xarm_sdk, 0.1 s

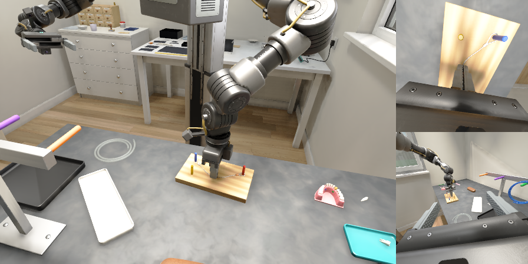R 538 -36 323, -14 99 -7, 98 15 14, 110. L 310 526 30, 0 0 -100, -88 -47 0, 1. Camera 693 881 527, -55 -63 -55, -76 65 3
right.set_servo_cartesian([537.8, -35.7, 322.7, 115.7, -80.8, 162.7])
right.set_gripper_position(850)
left.set_servo_cartesian([310.2, 525.8, 30.4, -179.9, 0.0, -61.8])
left.set_gripper_position(9)

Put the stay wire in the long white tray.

right.set_servo_cartesian([537.8, -35.5, 322.8, 115.7, -80.8, 162.6])
left.set_servo_cartesian([309.7, 525.8, 31.5, -179.9, 0.0, -61.8])
left.set_gripper_position(2)
